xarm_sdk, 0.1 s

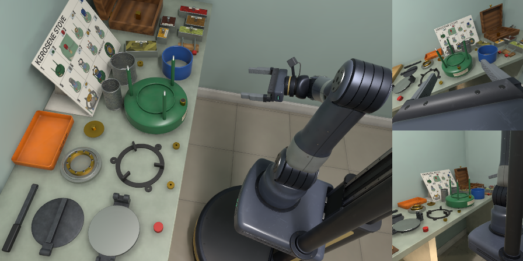R 288 -225 261, 95 7 -29, 7 -100 0, 110. Base. Camera 263 520 1035, 13 -53 -84, -93 -37 9
arm.set_servo_cartesian([287.8, -224.9, 260.7, -179.5, -73.0, 3.4])
arm.set_gripper_position(850)
base.move(0.0, 0.0, 0.0)

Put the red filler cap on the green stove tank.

arm.set_servo_cartesian([289.1, -224.1, 260.4, -179.6, -73.0, 3.5])
base.move(37.7, 39.9, 5.8)
